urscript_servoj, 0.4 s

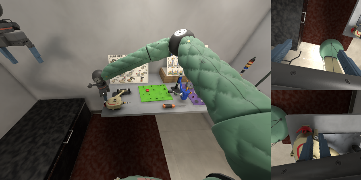R joints 101 6 -115 98 -81 65 166, 655 196 886, 0 0 -100, 98 20 0, 14. L joints 128 76 -106 113 106 -105 38, 603 498 1233, 0 0 -100, 0 -100 0, 110. Torso joints 657. Base. Head -4 41. Camera 129 -1 1426, 75 -5 -66, -7 -100 0
servoj([1.7643, 0.0968, -2.0056, 1.7060, -1.4193, 1.1374, 2.9041]) # right
rq_move(221) # right
servoj([2.2278, 1.3272, -1.8573, 1.9699, 1.8538, -1.8393, 0.6582]) # left
rq_move(0) # left
set_torso([0.657])
set_base([0.000, 0.000, 0.0000])
set_head([-0.0701, 0.7238])

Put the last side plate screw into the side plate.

servoj([1.7684, 0.1842, -1.9876, 1.7355, -1.4212, 1.1691, 2.5136]) # right
servoj([2.2276, 1.3260, -1.8574, 1.9699, 1.8540, -1.8391, 0.6593]) # left
set_base([0.000, 0.000, 0.0001])
